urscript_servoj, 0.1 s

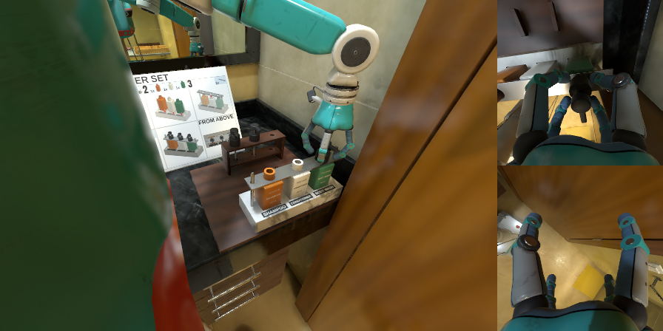R joints 85 140 -38 128 -52 87 -63, 236 -437 626, 56 -3 -83, -7 -100 -1, 126, tips 0 -73 123, 72 0 123, 0 72 123, -72 0 123. L joints 61 56 -77 90 78 -70 -101, 475 301 146, 2 0 -100, 86 52 1, 44, tips 0 29 123, 28 0 123, 0 -28 123, -28 0 123. Torso joints 600. Base. Head 58 38. Camera 121 73 406, 42 67 -62, 85 -53 0
servoj([1.4858, 2.4388, -0.6659, 2.2282, -0.9089, 1.5213, -1.0926]) # right
rq_move(0) # right
set_thumb([0.000, -0.073, 0.123]) # right
set_index([0.072, 0.000, 0.123]) # right
set_middle([0.000, 0.072, 0.123]) # right
set_ring([-0.072, 0.000, 0.123]) # right
servoj([1.0567, 0.9764, -1.3512, 1.5749, 1.3616, -1.2225, -1.7613]) # left
rq_move(167) # left
set_thumb([0.000, 0.029, 0.123]) # left
set_index([0.028, 0.000, 0.123]) # left
set_middle([0.000, -0.028, 0.123]) # left
set_ring([-0.028, 0.000, 0.123]) # left
set_torso([0.600])
set_base([0.000, 0.000, 0.0000])
set_head([1.0126, 0.6675])

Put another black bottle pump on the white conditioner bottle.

servoj([1.0740, 0.9981, -1.3394, 1.6035, 1.3781, -1.2469, -1.7465]) # left
rq_move(161) # left
set_thumb([0.000, 0.031, 0.123]) # left
set_index([0.030, 0.000, 0.123]) # left
set_middle([0.000, -0.030, 0.123]) # left
set_ring([-0.030, 0.000, 0.123]) # left
set_base([0.000, 0.000, -0.0001])
